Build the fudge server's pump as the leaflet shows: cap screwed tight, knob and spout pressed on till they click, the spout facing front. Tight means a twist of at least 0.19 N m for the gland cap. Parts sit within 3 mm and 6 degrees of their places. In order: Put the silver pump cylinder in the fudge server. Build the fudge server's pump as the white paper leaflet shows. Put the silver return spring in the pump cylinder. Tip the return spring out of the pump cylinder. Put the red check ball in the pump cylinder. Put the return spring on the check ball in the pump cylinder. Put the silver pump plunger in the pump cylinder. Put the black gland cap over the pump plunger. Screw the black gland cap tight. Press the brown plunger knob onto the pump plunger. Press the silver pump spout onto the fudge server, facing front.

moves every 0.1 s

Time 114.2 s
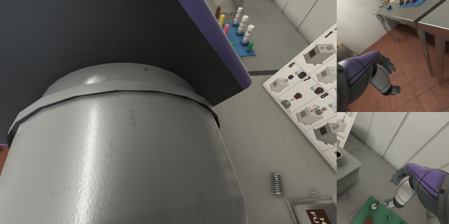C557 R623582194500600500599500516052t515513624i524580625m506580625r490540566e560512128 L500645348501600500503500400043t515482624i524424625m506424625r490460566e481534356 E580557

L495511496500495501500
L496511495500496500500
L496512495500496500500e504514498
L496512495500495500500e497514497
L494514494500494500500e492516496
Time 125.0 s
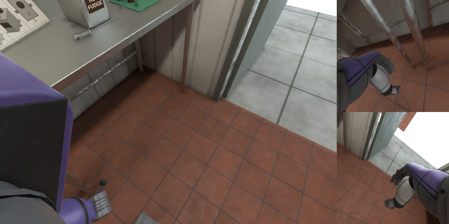C554 R602581274499600499558501581052t515513624i524580625m506580625r490540566e612533182 L418698265499600499599501511043t515482624i524424625m506424625r490460566e416590235 E534554

R500522500e501526501 L501522501e507521495
R500523500e501527501 L500523501e507522495
R500523500e501528501 L500524500e508522495
R500522500e501527501 L500522500500500499500e507521494
R500521500e501526501 L501522500e508521494
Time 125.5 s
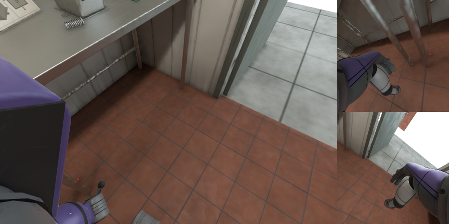C554 R600581271499600499558501582052t515513624i524580625m506580625r490540566e611536180 L417698263500600498599501511043t515482624i524424625m506424625r490460566e418590230 E534554

R500521501e501526501 L501522500501500500500e509521494
R500520500e501527501 L500520501e509521493
R500516500e502527501 L501517501e508520491
R500511500e501522501 L501512501e507515490
R500507500e500516501 L501508500e509510491
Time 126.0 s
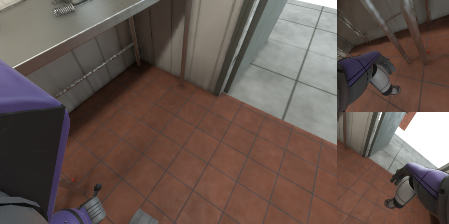C554 R598579269499600499558501582052t515513624i524580625m506580625r490540566e610538178 L415696261500600499599500511043t515482624i524424625m506424625r490460566e421589223 E534554

Re499509500 L500504500e509505493
Le506502496
hold
hold
hold
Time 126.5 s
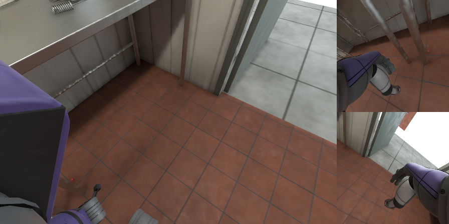C554 R598578269499600499558501582052t515513624i524580625m506580625r490540566e610539178 L415696261500600499599500511043t515482624i524424625m506424625r490460566e423589221 E534554

R500503500e499507501 L499503500
R500509500e499515500 L499507500e500506501
R500516500e500523501 L499513499e500512501
R500520501e501528502 L500519499e501517501
R500525501e501531502 L500524499e503521502
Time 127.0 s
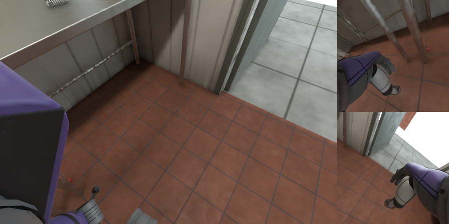C554 R597579267499600499558501582052t515513624i524580625m506580625r490540566e608541177 L414696259500600499599501511043t515482624i524424625m506424625r490460566e422587220 E534554

R500530500e500533501 L500528500e504524505
R501526500e501530501 L499525500e503522504
R501521500e502526502 L500521500e501520502
R500521500e503526502 L500521499499500500500e501520501
R500522500e503526502 L500521500e501521501
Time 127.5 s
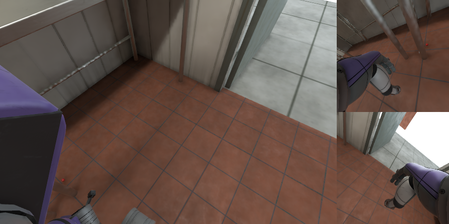C554 R595579264499600499558501582052t515513624i524580625m506580625r490540566e607543174 L411695255499600498599501511043t515482624i524424625m506424625r490460566e421585218 E534554

R500522500e503527503 L500522500500500500500e501521501
R500522500e503527503 L500522500e501521501
R500523500e503527503 L500522500e501521502
R500521501e502525502 L500521501e501520502
R500520500e502524502 L500521501e502519502
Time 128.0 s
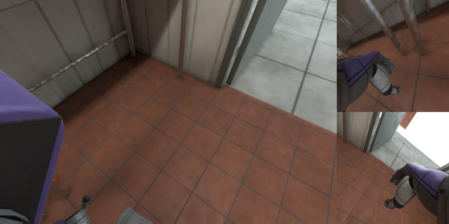C554 R592577260499600499558501582052t515513624i524580625m506580625r490540566e605544171 L408693252499600499599501511043t515482624i524424625m506424625r490460566e419583215 E534554

R500520500e502523502 L501521501e502519502
R500520500e502523502 L501521500e501519502
R501521501e503522503 L501520501e501519502
R501524502499500501500e503522503 L500522501e502519503
R502522503e502521504 L500522501e503519503
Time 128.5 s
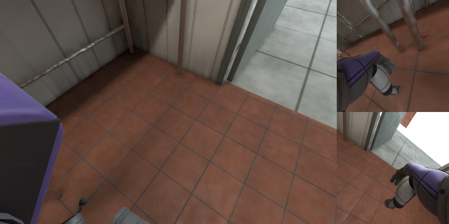C554 R590576258498600499558502581052t515513624i524580625m506580625r490540566e605544169 L406693249499600499599501511043t515482624i524424625m506424625r490460566e418581214 E534554

R502519503e502519504 L501521500501500499500e503518503
R502514502e503515504 L501517500e501515502
R501508501e502511503 L500512500e500511501
R500504500 L500507500
hold
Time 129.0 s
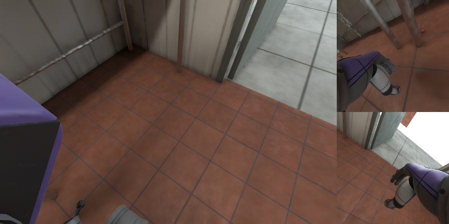C554 R590575257498600499558502581052t515513624i524580625m506580625r490540566e605545169 L406693248500600500599500511043t515482624i524424625m506424625r490460566e418582213 E534554

L500501500
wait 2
L500500501
L499502507500500501500
L497504520502500502500e507510509
L495506535503499503500e513516515
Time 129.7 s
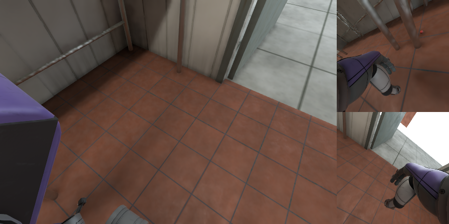C554 R590575257498600499558502581052t515513624i524580625m506580625r490540566e605545169 L405694252499600501599501511043t515482624i524424625m506424625r490460566e419584215 E534554

L495508547503498504500e519522523
L495508555503497504500e524525530
L498508557502496503500e529525535
L503507556501494502500e532524540
L509507548500494500500e533520540
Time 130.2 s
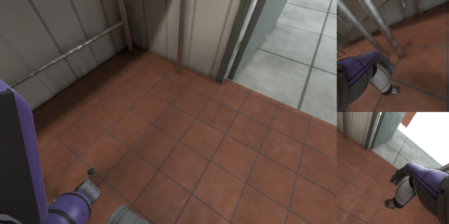C554 R590575257498600499558502581052t515513624i524580625m506580625r490540566e605545169 L404698279494600504598506518043t515482624i524424625m506424625r490460566e432596231 E534554

L515507541499494498500e531516539
L519508532498494497500e529511536
L519506524497496496500e524507529
L517504517498497496500e518504521
L510502509e510502512
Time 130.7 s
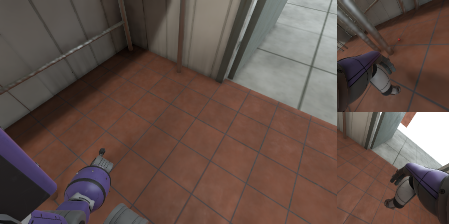C554 R590575257498600498558502581052t515513624i524580625m506580625r490540566e605545169 L413701295499600501596500526043t515482624i524424625m506424625r490460566e446601247 E534554

L504501503
L501500501499500500500
hold
L499500500500500500500
hold
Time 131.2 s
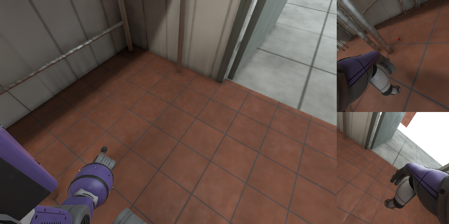C554 R590575257498600499558502581052t515513624i524580625m506580625r490540566e605545169 L414702295500600500596500527043t515482624i524424625m506424625r490460566e447601249 E534554

L500500500 B500503499
B501508499
B502514500
B504519501
B504522500
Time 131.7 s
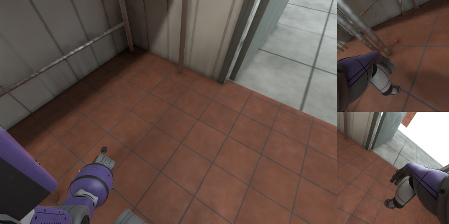C554 R590575257498600499558502581052t515513624i524580625m506580625r490540566e605545169 L414702296500600500596500527043t515482624i524424625m506424625r490460566e447601249 E534554

B505527500
B506531500
L500501500 B507534500
B507536500
B507537500
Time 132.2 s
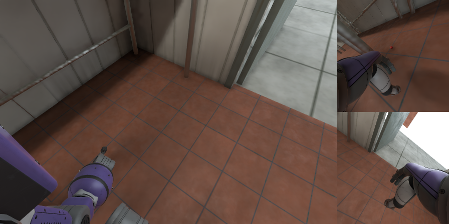C554 R590575257498600499558502581052t515513624i524580625m506580625r490540566e605545169 L414702295500600500596500527043t515482624i524424625m506424625r490460566e447601249 E534554

B507538500
B507538500
B507537500
B506536500
B506534500
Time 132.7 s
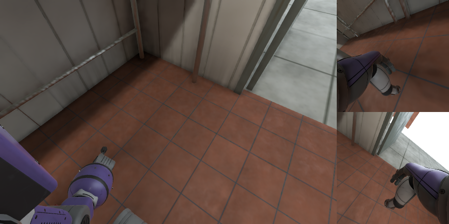C554 R590575257498600498558502581052t515513624i524580625m506580625r490540566e605545169 L414702295500600500596500527043t515482624i524424625m506424625r490460566e447601249 E534554

B506530500
B505526500
B504522500
B503519500
B503514500
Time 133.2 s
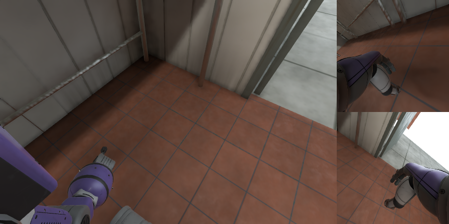C554 R590575257498600498558502581052t515513624i524580625m506580625r490540566e605545169 L414702295500600500596500527043t515482624i524424625m506424625r490460566e447601249 E534554

B502508500
hold
hold
hold
hold
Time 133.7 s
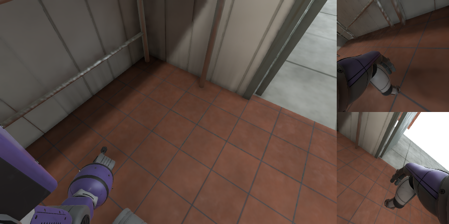C554 R590575257498600499558502581052t515513624i524580625m506580625r490540566e605545169 L414702295500600500596500527043t515482624i524424625m506424625r490460566e447601249 E534554

L499500499t500501500m500499500
L494502492500499500500t500506500i500494500m500494500
L488503483500498500500t500512500i500488500m500488500
L483504476500497500500t500516500i500484500m500484500
L481505473500497500500t500515500i500486500m500486500
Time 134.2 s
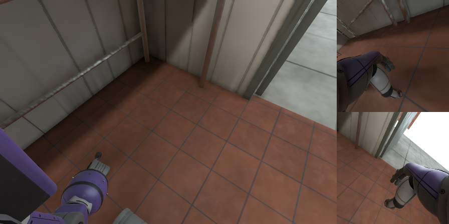C554 R590575257498600499558502581052t515513624i524580625m506580625r490540566e605545169 L409703288500600500595500530070t515495624i524410626m507410625r490460566e445601246 E534554

L480506471500497500500m500491500
L480506471500497500500
L480505471500497500500
L480505472500497500500
L482505474500497500500
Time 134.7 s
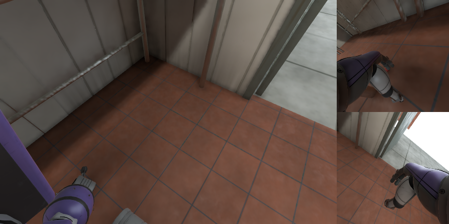C554 R590575257498600499558502581052t515513624i524580625m506580625r490540566e605545169 L398706273500600500594500535083t515502624i524405626m507404625r490460566e440599239 E534554

L483504477
L486503481
L488503482
L490502485500499500500
L491502488
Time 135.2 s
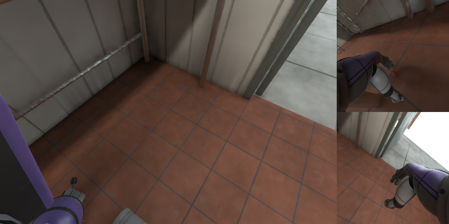C554 R590575257498600499558502581052t515513624i524580625m506580625r490540566e605545169 L391708264500600500593500537083t515502624i524405626m507404625r490460566e437598236 E534554

hold
L498501497
hold
L500500500
hold
L500504500
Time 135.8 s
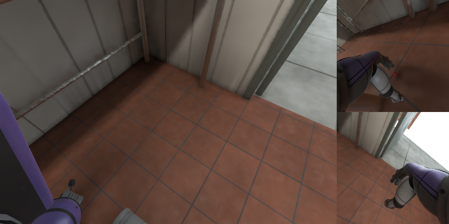C554 R590575257498600499558502581052t515513624i524580625m506580625r490540566e605545169 L390708263500600500593500537083t515502624i524405626m507404625r490460566e436598236 E534554

L500509500
L500511500
L500511500
L500511499
L499509500
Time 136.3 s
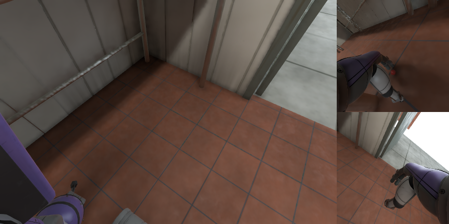C554 R590575257498600499558502581052t515513624i524580625m506580625r490540566e605545169 L390713262500600500593500537083t515502624i524405626m507404625r490460566e435599246 E534554

L500505500
L500502500
hold
hold
Lt500496500i500502500m500503500
Lt500493500i500504500m500505500
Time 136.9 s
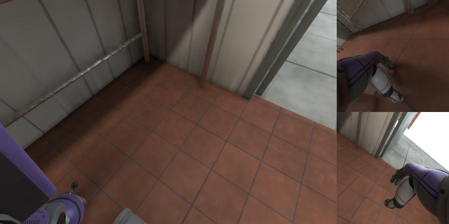C554 R590575257498600499558502581052t515513624i524580625m506580625r490540566e605545169 L390715262500600500593500537080t515501624i524406626m507406625r490460566e435599250 E534554

Lm500505500
Lt500494500i500504500m500505500
Lt500494500i500504500m500505500
Lt500494500i500504500m500505500
Lt500494500i500504500m500505500
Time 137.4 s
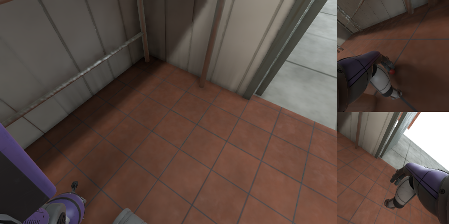C554 R590575257498600499558502581052t515513624i524580625m506580625r490540566e605545169 L390715262500600500593500537063t515491624i524412626m506413625r490460566e435599250 E534554

Lt500495500i500504500m500505500
Lt500495500i500504500m500505500
Lt500496500i500504500m500505500
Lt500496500i500504500m500505500
Lt500496500i500504500m500505500
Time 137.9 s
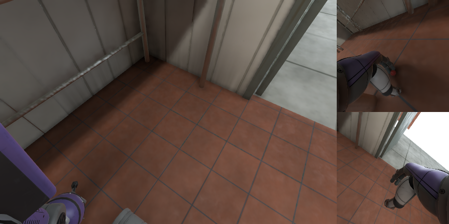C554 R590575257498600499558502581052t515513624i524580625m506580625r490540566e605545169 L390715262500600500593500537050t515485624i523418626m506421625r490460566e435599250 E534554

Li500505500m500505500
Lt500497500i500505500m500505500
Lt500497500i500505500m500505500
Lt500497500i500505500m500505500
Lt500497500i500505500m500505500
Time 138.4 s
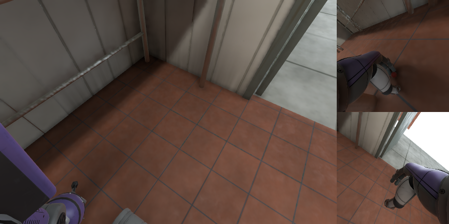C554 R590575257498600499558502581052t515513624i524580625m506580625r490540566e605545169 L390715262500600500593500537038t515480624i523425626m506429625r490460566e435599250 E534554

Lt500497500i500506500m500505500
Lt500497500i500506500m500505500
Lt500497500i500506500m500505500
Lt500496500i500506500m500505500
Li500506500m500505500
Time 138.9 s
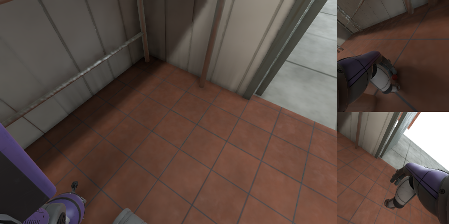C554 R590575257498600499558502581052t515513624i524580625m506580625r490540566e605545169 L390715262500600500593500537025t515476624i523434626m506436625r490460566e435599250 E534554

Lt500496500i500506500m500505500
Lt500496500i500506500m500505500
Lt500496500i500506500m500505500
Lt500496500i500506500m500505500
Lt500496500i500506500m500505500
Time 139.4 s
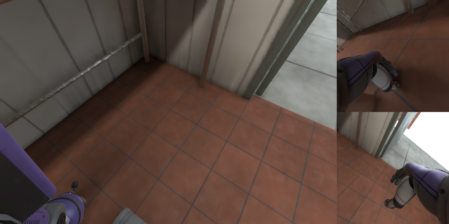C554 R590575257498600499558502581052t515513624i524580625m506580625r490540566e605545169 L390715262500600500593500537013t515471624i524443626m506443626r490460566e435599250 E534554

Lt499500500i500503500m500505500
Lt500496499i499503499m500502499
Lt500491498i499504498m500502498r500500497
Lt501492498i499502498m500501498
Lt501491498i500504499m500503499r500500497
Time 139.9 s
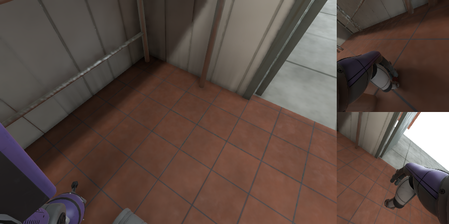C554 R590575257498600499558502581052t515513624i524580625m506580625r490540566e605545169 L390715262500600500593500537011t515470624i524444626m507444625r490460563e435599249 E534554

Lr500500497
Li499506499m499505499
Lm499505498r500500497
Lr500499497
Li499505498
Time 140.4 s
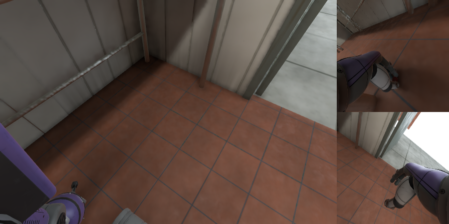C554 R590575257498600499558502581052t515513624i524580625m506580625r490540566e605545169 L390715262500600500593500537011t515470624i524444626m506445626r490459559e435599249 E534554

hold
Lt501491498r500499499
L500499501
L502493503
L504485505500501500500
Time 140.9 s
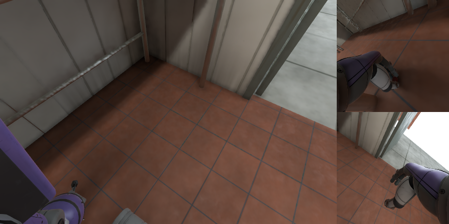C554 R590575257498600498558502581052t515513624i524580625m506580625r490540566e605545169 L391713263500600500593500537011t515470624i524444626m506445626r490458558e435599247 E534554

L510480511500503500500
L516478518500505500500
L525481526500507500500
L530485531500510500500e504499490
L534486535501513500500e501500495
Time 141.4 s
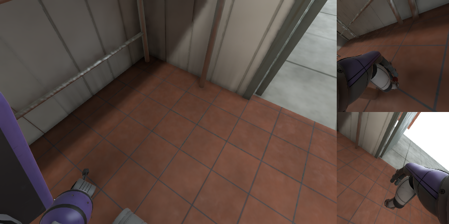C554 R590575257498600498558502581052t515513624i524580625m506580625r490540566e605545169 L402703275500600500597500524010t515470624i524444626m506445626r490458558e439598234 E534554

L534486534500513500500e495498499
L537485535500515500500e489497502
L537484533500516500500e482497505
L537483528500517499500e478495506
L535483523500518499500e476494509
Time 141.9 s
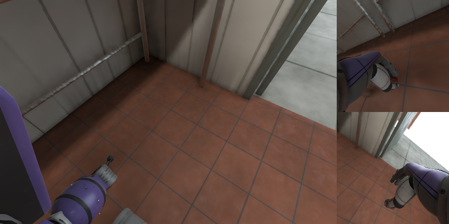C554 R590575257498600499558502581052t515513624i524580625m506580625r490540566e605545169 L421694291499600500600501496010t515470624i524444626m506445626r490458558e433597235 E534554

L533483519500519499500e476494510
L532483516500519499500e482495508
L531484514500519499500e490497504
L531484514500519500500e495498503
L531483513500519500500e499500501
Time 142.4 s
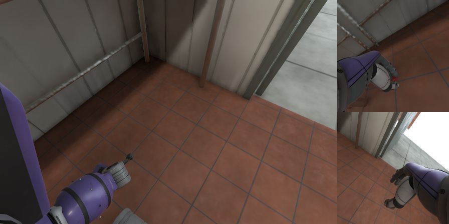C554 R590575257498600498558502581052t515513624i524580625m506580625r490540566e605545169 L438685299499600500593501462010t515470624i524444626m506445626r490458558e426595238 E534554

L531483514500519500500
L531483514500519499500
L530483515500518499500
L531483514500519500500
L532483514500519500500
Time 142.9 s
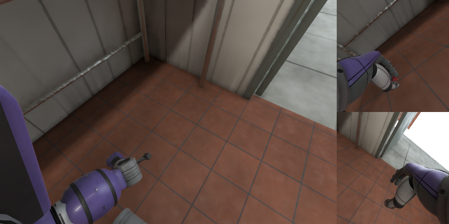C554 R590575257498600498558502581052t515513624i524580625m506580625r490540566e605545169 L455676306499600500574500432010t515470624i524444626m506445626r490458558e425595241 E534554

L531483514500519500500
L531484514500519499500
L532483514500519499500
L530483513500518500500
L531483513500518500500
